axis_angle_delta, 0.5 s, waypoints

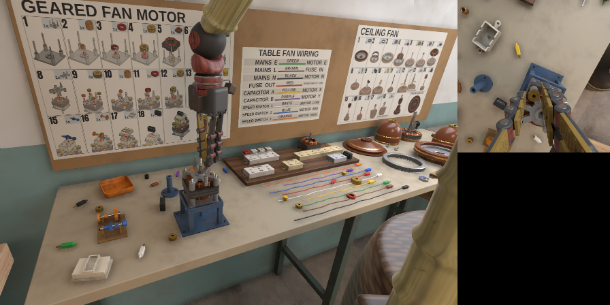R 436 418 180, 0 -1 -100, -64 -77 1, 24. Camera -174 368 459, 91 -1 -41, 1 -100 4

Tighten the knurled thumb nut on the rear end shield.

position: -0.1 0.1 -0.7; rotation: 0.00 0.00 1.00 62.0; gripper: 1.2
